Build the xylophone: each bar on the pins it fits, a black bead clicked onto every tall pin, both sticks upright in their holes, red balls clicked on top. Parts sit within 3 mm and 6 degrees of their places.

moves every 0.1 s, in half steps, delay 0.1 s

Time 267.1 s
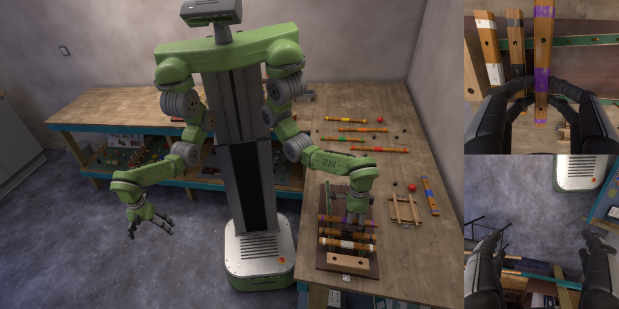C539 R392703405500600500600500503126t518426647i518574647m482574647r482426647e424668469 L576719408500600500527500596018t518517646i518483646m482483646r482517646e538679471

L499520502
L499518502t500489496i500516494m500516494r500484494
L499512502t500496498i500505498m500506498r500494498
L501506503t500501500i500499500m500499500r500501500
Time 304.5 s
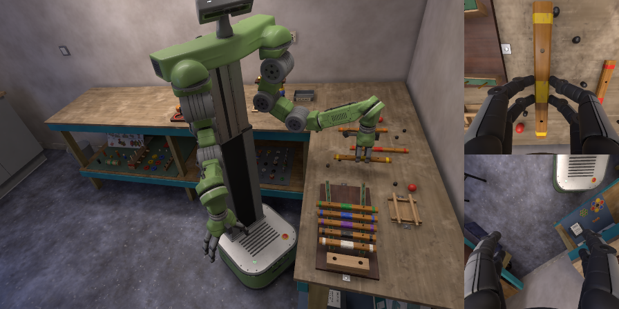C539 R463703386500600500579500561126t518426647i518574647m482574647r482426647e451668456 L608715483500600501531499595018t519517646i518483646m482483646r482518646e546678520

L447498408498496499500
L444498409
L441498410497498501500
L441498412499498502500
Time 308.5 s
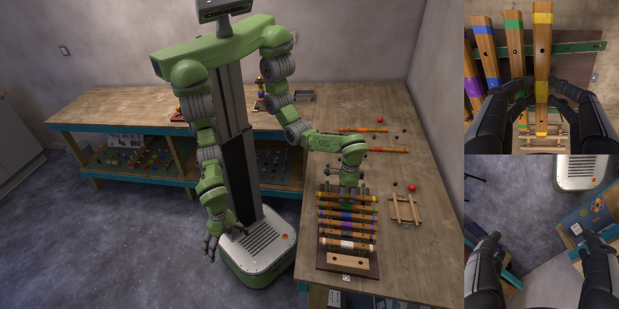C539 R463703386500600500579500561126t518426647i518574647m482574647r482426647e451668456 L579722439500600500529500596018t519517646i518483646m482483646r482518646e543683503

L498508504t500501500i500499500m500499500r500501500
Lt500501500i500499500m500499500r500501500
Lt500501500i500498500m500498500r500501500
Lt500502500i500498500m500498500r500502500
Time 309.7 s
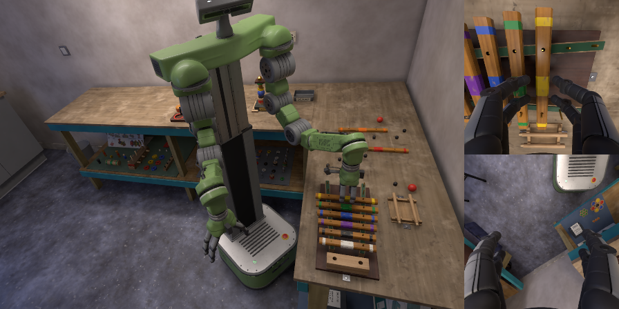C539 R463703386500600500579500561126t518426647i518574647m482574647r482426647e451668456 L579719439500600499529500596035t519524647i518473646m482473646r482524647e543682503

L544486596m500504500
L548500602
L549508603
L550508601503498499500
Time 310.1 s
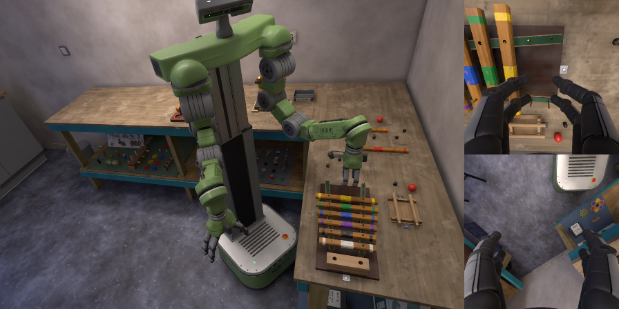C539 R463703386500600500579500561126t518426647i518574647m482574647r482426647e451668456 L588715457500600499529501596033t519524647i518475647m482475647r482524647e542680514

L549508599
L548510601
L548508602
L548508602
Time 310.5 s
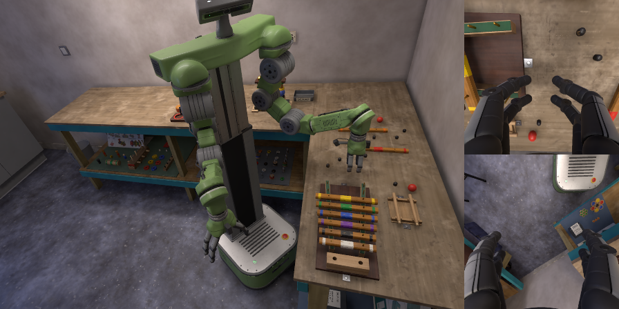C539 R463703386500600500579500561126t518426647i518574647m482574647r482426647e451668456 L599717478500600499528501596033t519524647i518475647m482476647r482524647e540680522

L548508602
L548508602
L548508601
L548508601501498498500
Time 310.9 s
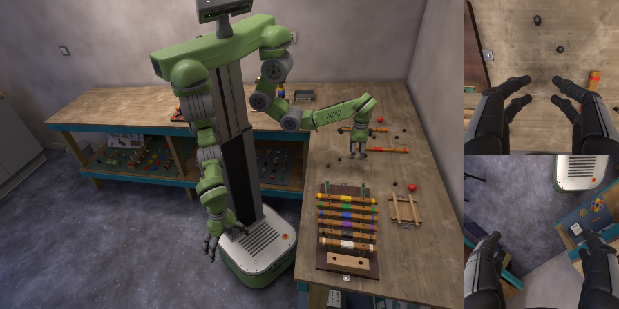C539 R463703386500600500579500561126t518426647i518574647m482574647r482426647e451668456 L609719500500600499528501596033t519524647i518475647m482476647r482524647e541680526

L548508601
L548508601
L548508602
L548508602
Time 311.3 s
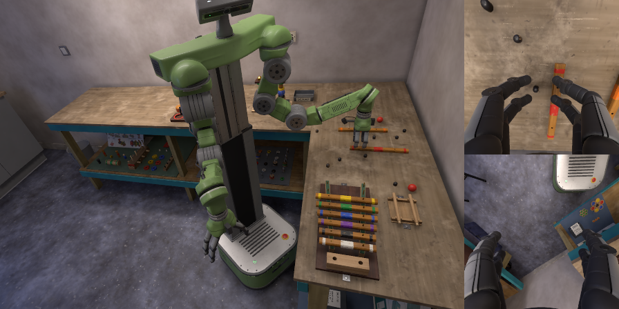C539 R463703386500600500579500561126t518426647i518574647m482574647r482426647e451668456 L620720521500600499527501596033t519524647i518475647m482476647r482524647e546680530

L548506601
L548506601503498499500
L548506601
L548506598
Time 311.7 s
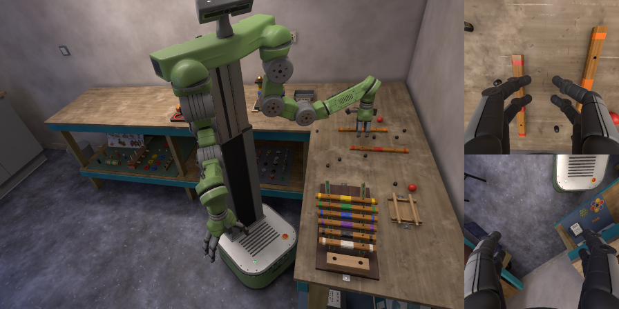C539 R463703386500600500579500561126t518426647i518574647m482574647r482426647e451668456 L630722542500600499527501596033t519524647i518475647m482476647r482524647e556679535

L540506587
L531504569
L521502545
L513498527
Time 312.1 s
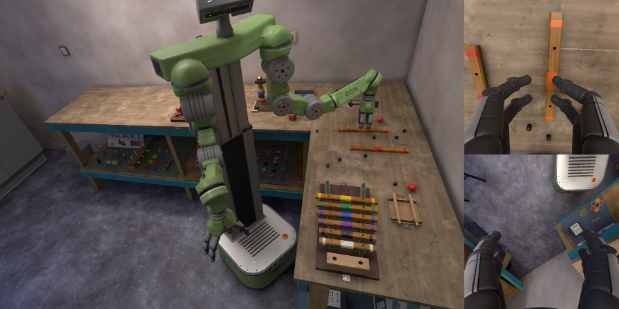C539 R463703386500600500579500561126t518426647i518574647m482574647r482426647e451668456 L639724561499600500526501596033t519524647i518475647m482476647r482524647e566676542

hold
L498498504
hold
hold
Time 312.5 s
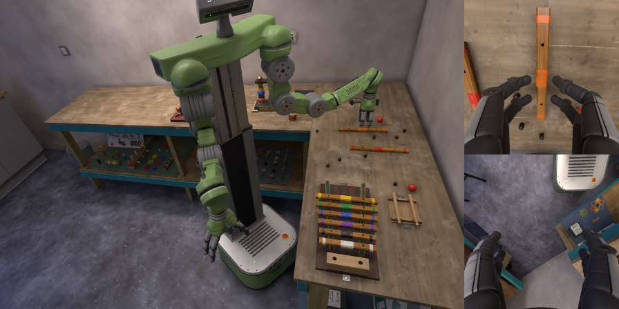C539 R463703386500600500579500561126t518426647i518574647m482574647r482426647e451668456 L641724564500600500526500596033t519524647i518475647m482476647r482524647e568675543

hold
hold
L496498498
hold
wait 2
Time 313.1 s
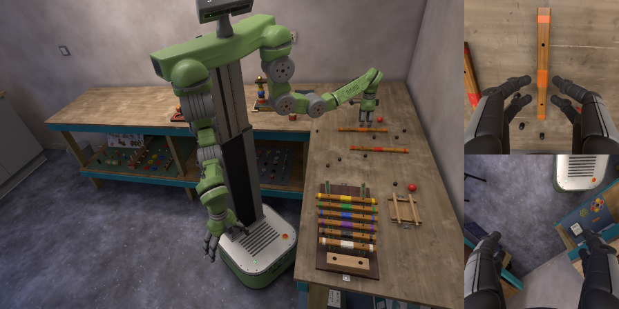C539 R463703386500600500579500561126t518426647i518574647m482574647r482426647e451668456 L641724564500600500526500596033t519524647i518475647m482476647r482524647e568676543

L495514502e497518501
L490530502e493526501
L490538502500498500500e491520500
L495536502t500497500i500503500m500503500r500496500
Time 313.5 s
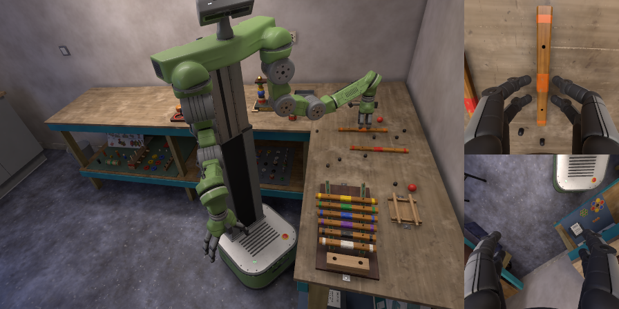C539 R463703386500600500579500561126t518426647i518574647m482574647r482426647e451668456 L640728564500600500526500597033t519524647i518475647m482476647r482524647e567679543

L495534502t500494500i500505500m500505500r500494500
L497526501i500505500m500505500
L497514501t500494500i500505500m500505500r500494500
Lt500500499i500505500m500505500r500494500
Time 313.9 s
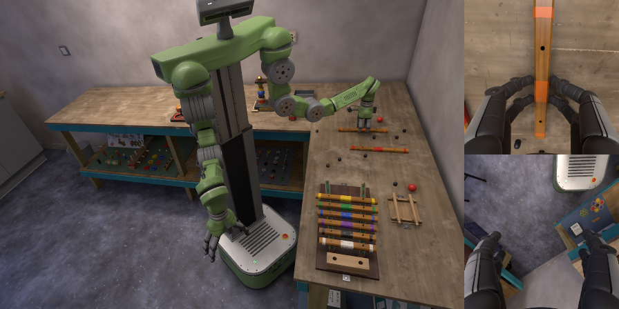C539 R463703386500600500579500561126t518426647i518574647m482574647r482426647e451668456 L639735564500600500526500597023t519519647i518480647m482480647r482519647e566681543

Lt500499499i500501499m500502499r500498499
Lt500492497i500510496m500510496r500490496
L498496499t500486495i500517493m500518493r500481492
L498472499t500483493i500523490m500523490r500476489
